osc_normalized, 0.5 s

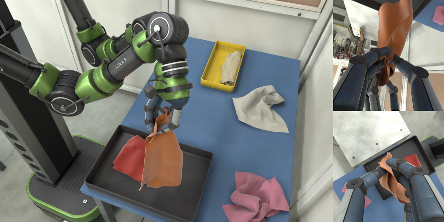R 614 -141 361, -21 -40 -89, -92 40 4, 0, tips 0 -8 145, 12 4 146, -12 5 148. L 602 -54 326, 16 -70 -70, 96 28 -7, 0, tips 0 7 147, 12 -6 148, -12 -5 147. Base. Camera 790 -508 892, -25 61 -75, 93 38 0

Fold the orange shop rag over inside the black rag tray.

[-0.035, -0.001, -0.047, 0.240, -0.020, 0.093, 1.00, 0.000, 0.000, 0.000, 0.000, 0.000, 0.000, 0.000, 0.000, 0.000, -0.038, 0.014, 0.067, 0.194, 0.117, -0.113, 1.00, 0.000, 0.000, 0.000, 0.000, 0.000, 0.000, 0.000, 0.000, 0.000, 0.000, 0.000, 0.000]
